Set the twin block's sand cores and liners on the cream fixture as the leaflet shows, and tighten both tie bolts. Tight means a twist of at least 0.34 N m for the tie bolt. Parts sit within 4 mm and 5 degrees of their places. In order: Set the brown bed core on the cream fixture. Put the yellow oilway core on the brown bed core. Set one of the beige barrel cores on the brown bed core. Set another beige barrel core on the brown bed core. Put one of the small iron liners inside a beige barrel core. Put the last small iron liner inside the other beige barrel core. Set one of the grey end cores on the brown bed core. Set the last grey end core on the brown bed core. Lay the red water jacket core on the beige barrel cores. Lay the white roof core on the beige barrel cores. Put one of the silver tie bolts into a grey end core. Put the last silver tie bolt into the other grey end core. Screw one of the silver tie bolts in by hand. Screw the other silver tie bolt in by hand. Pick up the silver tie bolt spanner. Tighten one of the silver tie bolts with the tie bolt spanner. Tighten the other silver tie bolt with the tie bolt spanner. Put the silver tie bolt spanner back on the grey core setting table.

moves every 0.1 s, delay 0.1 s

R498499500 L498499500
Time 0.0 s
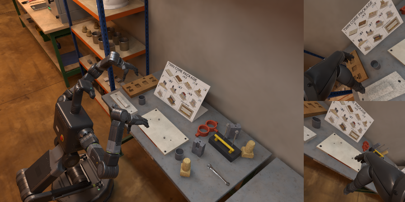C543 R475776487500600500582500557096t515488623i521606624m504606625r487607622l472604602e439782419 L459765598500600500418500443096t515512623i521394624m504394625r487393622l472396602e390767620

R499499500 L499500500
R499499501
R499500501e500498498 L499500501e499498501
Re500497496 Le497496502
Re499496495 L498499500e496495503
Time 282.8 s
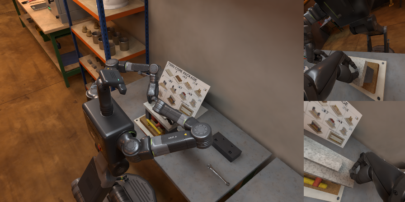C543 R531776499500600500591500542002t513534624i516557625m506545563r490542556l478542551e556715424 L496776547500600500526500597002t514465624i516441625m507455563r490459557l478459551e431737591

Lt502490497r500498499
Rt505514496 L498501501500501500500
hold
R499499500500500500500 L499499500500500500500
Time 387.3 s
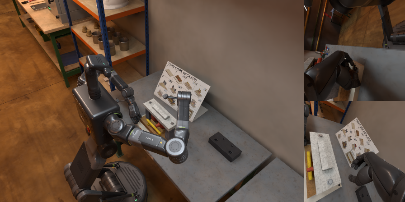C543 R542757509500600501518499598024t515527625i524566625m506566625r490540566l479539559e527723409 L472823544542591501499500600015t517474606i518434607m506456572r490460564l478461558e403755620

Lt500497499m500500497r500500497l501499498
Lm500500497r500500497l500500498
L499499500m500500497r500500497l500500498
L498495500m500500497r500499498l500500498
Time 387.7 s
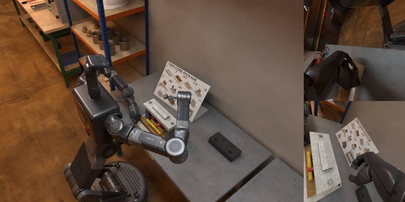C543 R542757509500600501518499598024t515527625i524566625m506566625r490540566l479539559e527723409 L472823544542591501499500600014t517473606i517434607m506456568r490460561l479460555e403755620

L498493500l500499498
hold
L499498501t500499499r500499499
hold
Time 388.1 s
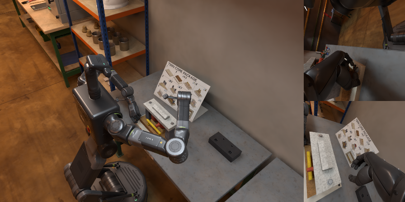C543 R542757509500600501518499598024t515527625i524566625m506566625r490540566l479539559e527723409 L472821544542591501499500600013t517473606i517434607m506456566r490459559l479460553e403754621

L499499500
hold
L499499500
L498499502500502500500m500500501r500500501l500500501
L496498505500504500500
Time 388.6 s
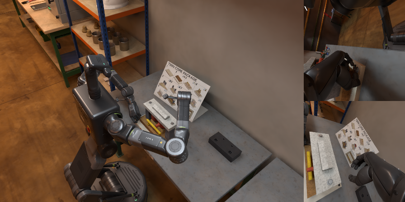C543 R542757509500600501518499598024t515527625i524566625m506566625r490540566l479539559e527723409 L472821544542591500499500600013t517473606i517434607m506456566r490459558l479459553e402754621

L494498507500506500500
L494499509500506500500t500498500
L495500511501507500500
L495500511501507500500i501507498m500500499
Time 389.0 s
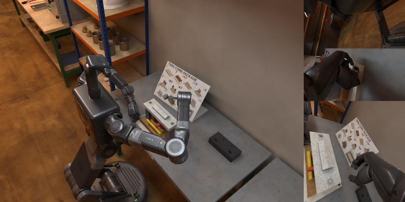C543 R542757509500600501518499598024t515527625i524566625m506566625r490540566l479539559e527723409 L470821546542591497508500600013t517472606i517432608m506456567r490459559l478459554e401752621

hold
Li499498501m500501507r500503504l501503504
hold
Lm500500506l501502503
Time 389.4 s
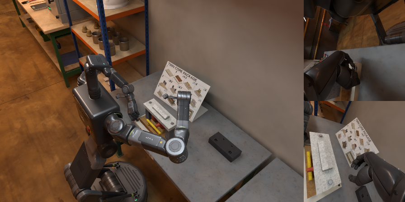C543 R541757509500600501518499598024t515527625i524566625m506566625r490540566l479539559e527723409 L469821548542591495513500599009t517471606i518437607m506457570r490460561l479461556e399751622

L499497499500497502500r500500502l500500501
L499494499500494505500m500499501l500499501
L499491499500493507500
L499490498500492508500r500499501
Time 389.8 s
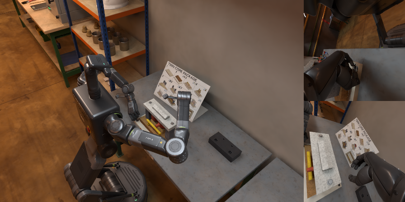C543 R541757509500600501518499598024t515527625i524566625m506566625r490540566l479539559e527723409 L469820548538592497507500600010t517471606i517435607m506457573r491461564l479462558e400751622

L498490498499491509500l500499501
L498491498499490509500r500499501
L499490498498490509500
L499490498498491509500
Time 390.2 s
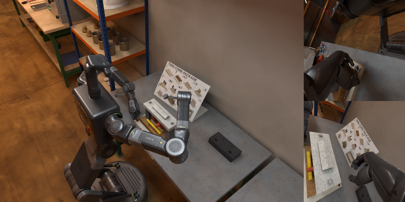C543 R542757509500600501518499598024t515527625i524566625m506566625r490540566l479539559e527723409 L468816547526597500494501600010t517471606i517435607m506456574r491460565l479461559e402748622

L499491499498491509500
L499491499498490508500
L498491499498491508500
L498493499498493506500
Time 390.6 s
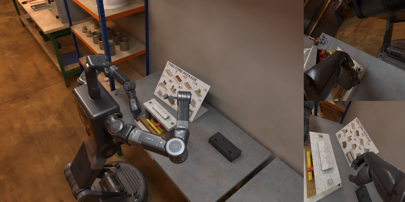C543 R542757509500600501518499598024t515527625i524566625m506566625r490540566l479539559e527723409 L468812547514599500480503598010t517471606i517435607m506456574r491460565l479461559e404747622

L499495500498496504500
hold
L499499500500500500500
hold
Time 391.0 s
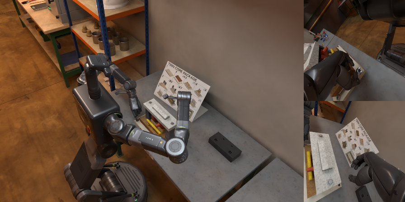C543 R542757509500600501518499598024t515527625i524566625m506566625r490540566l479539559e527723409 L467811546508600499475504597010t517471606i517435607m506456574r491460565l479461559e404746622

hold
Lt501501502i500500502
Lt501506508i498492510
Lt502519517i497478517
Lt499532516i498469514
Lt499531510i500469506
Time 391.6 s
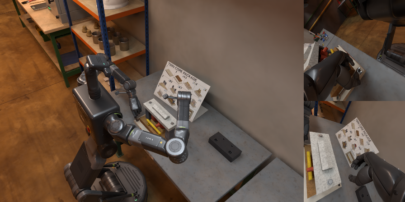C543 R542757509500600501518499598024t515527625i524566625m506566625r490540566l479539559e527723409 L467811546509600499475503597021t518477614i515426618m506456574r491460565l479461559e404746622

Lt498520502
Lt498511499
hold
Lt499504499i500499500
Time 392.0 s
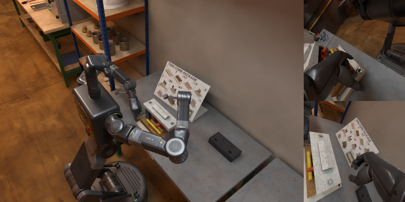C543 R542757509500600501518499598024t515527625i524566625m506566625r490540566l479539559e527723409 L467811546509600499475503597070t516510624i515395624m506456574r491460565l479461559e404746622

Lt499498501i500502501
L503501499t500491501i500511502
L507504497500501500500t500489501
L508507495t500487500i500511500
L507508496t499489500i499510500
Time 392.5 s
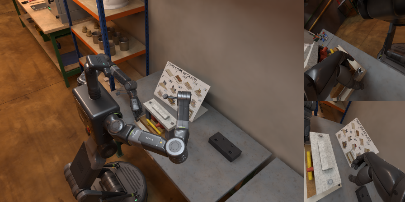C543 R541757509500600501518499598024t515527625i524566625m506566625r490540566l479539559e527723409 L469812546509600499476503597056t516502625i515405626m506456574r491460565l479461559e406746622

L504508498t499489500i499510500e508502498
L501508499t500487500i500512500
L499506499500501499500t500488500i500510500
L499503500t500491500i500510500
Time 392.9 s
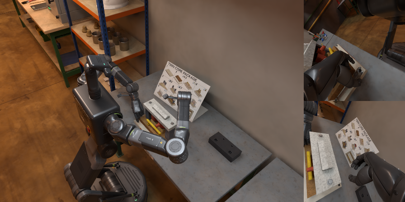C543 R542757509500600501518499598024t515527625i524566625m506566625r490540566l479539559e527723409 L471816545509600499476503597035t515487625i515418626m506456574r491460565l479461559e410748621

Lt500497500i500504500m500500499
Lt500502500i500502500m500500501
Lt500502500i500502500
Lt501496499i501507499m500500499r500500499l500500499
Lt500497500i500501500m499500500r500500501l500500501
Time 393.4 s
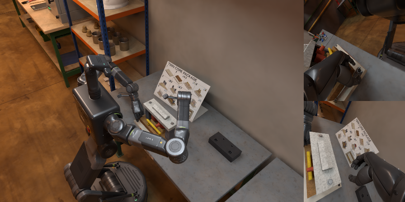C543 R542757509500600501518499598024t515527625i524566625m506566625r490540566l479539559e527723409 L471816545509600499477503597028t515483625i515425626m506456575r491460565l479461559e410748621

Lt500496499i500504499m500500499r499500500l501500500
L499501500499500500500t500499500i500499500m500500501r500500501l500500501
L499502500t500497500i500504500m501500500l500500499
L499503500498500500500t500496500i500505500m500500497r500500497l500500497
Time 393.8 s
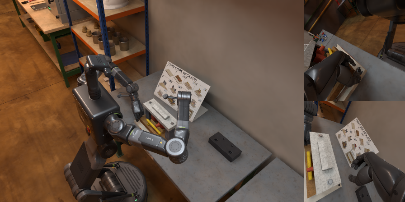C543 R542757509500600501518499598024t515527625i524566625m506566625r490540566l479539559e527723409 L471817545509600498477504597022t515479624i515429625m506456574r490460566l479461560e409749621

L499503500t500495499i500505499
L499504500499500499500t500501500i500497500m499500501r500500501l500500501
L499504500499500499500m500500502r500500502l500500502
L499504500
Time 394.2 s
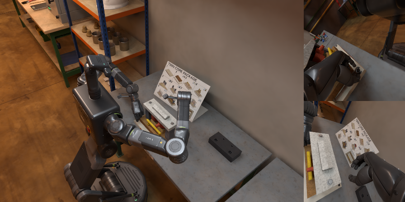C543 R542757509500600501518499598024t515527625i524566625m506566625r490540566l479539559e527723409 L471819544510599496477506597018t515476624i515431625m506457572r490460565l479461558e409750621

L500503500m500500501
L500502500
hold
L499499500
hold
Li499499500
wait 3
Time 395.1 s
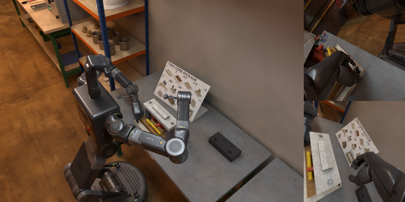C543 R542757509500600501518499598024t515527625i524566625m506566625r490540566l479539559e527723409 L471820544510599496477507597022t515478624i515427625m506457574r490460566l478461559e409751620

Lt500497500i500503500
L499499501t500496500i500505500
Lt500496500
Lt500496500i500505500
Lt500496500i500505500
Li500505500
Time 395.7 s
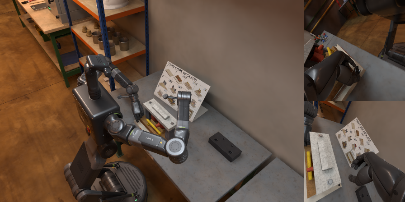C543 R542757509500600501518499598024t515527625i524566625m506566625r490540566l479539559e527723409 L471820545510599496477507597015t515474624i515432625m506457574r490460566l478461559e408751620

Lt500498499i501503499
L499500500t500494498i501507498m500500497r500499498l500500498
Lr500500497l501500497
Lt500493499m500500497
Lm500500497r500500497l501499498
Li501506499m500500497r500500497l500500498
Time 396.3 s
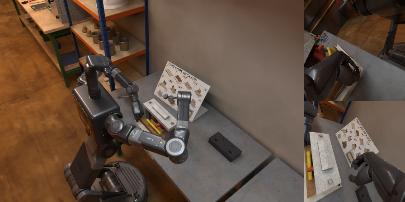C543 R542757509500600501518499598024t515527625i524566625m506566625r490540566l479539559e527723409 L471820545510599496477507597013t515473624i515434625m506457571r490460563l479461557e408751620

Lm500500497l500500498
Lm500500497r500500497l500500498
L498496500
L497490500500501500500m500500497r500499498l500499498
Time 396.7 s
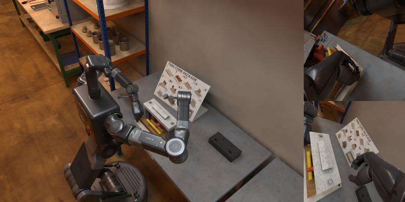C543 R542757509500600501518499598024t515527625i524566625m506566625r490540566l479539559e527723409 L471820545510599496477507597013t515473624i515434625m506456568r490460560l479460554e408751620

L493490501500503500500t501493499i501507499m500499498
L487494502500507500500i500504499r499499499l500499499
L483499502500509500500t500497499i500503499r499499499
L483500502500508500500t499504501i499496501m500501510r500501508l500502507
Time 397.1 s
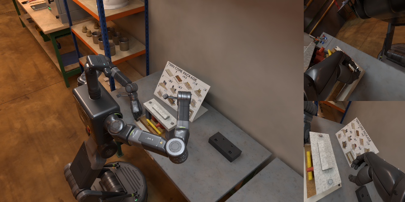C543 R542757509500600501518499598024t515527625i524566625m506566625r490540566l479539559e527723409 L468817545510599495481507598003t516466623i516441624m506456565r490459558l478459552e406750621

L490500501500505500500m500501506r500501506l500501505
Lm500500505l500501504
Lt500501501m500500502r500500502l500500502
L499499500m500500502r500500502
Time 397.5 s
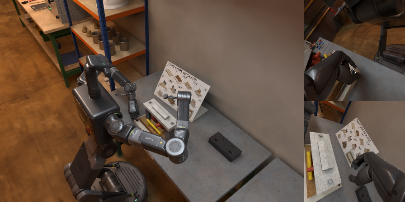C543 R541757509500600501518499598024t515527625i524566625m506566625r490540566l479539559e527723409 L464817545510599494489507599008t515470624i515437625m506457571r490460564l478460557e404750621

L496492505m500500502
L493484511500499500500m500499502l501500501
L497483517500494500500
L504486519501489501500
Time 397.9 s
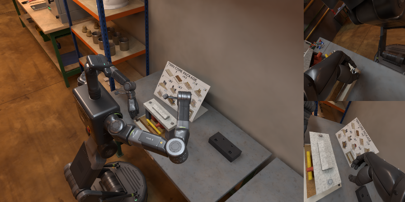C543 R542757509499600501518499598024t515527625i524566625m506566625r490540566l479539559e527723409 L463814547509599495489507599008t515469625i515437625m507457573r490460566l478461559e401748622

L511492520501485502500
L515496519501482502500
L516498519500481502500
L517497519500481502500
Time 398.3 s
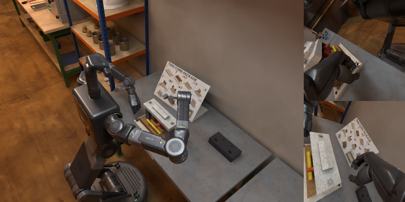C543 R541757509500600501518499598024t515527625i524566625m506566625r490540566l479539559e527723409 L466810556508600497469505595008t515469625i515437625m507456574r490460566l479461560e396745623

L517497519501482502500e500492501
L517498518501481502500
L517498519500481502500
L516498519500481502500
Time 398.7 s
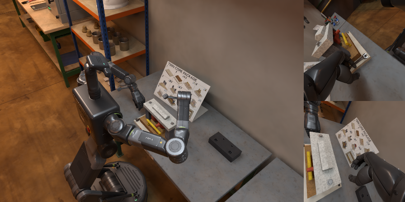C543 R541757509500600501518499598024t515527625i524566625m506566625r490540566l479539559e527723409 L473809564505600500444503583008t515469625i515437625m507456574r490460566l479461560e395743623

L516497519500481502500
L516498518500482502500
L514498516500484502500
L511498513500488501500
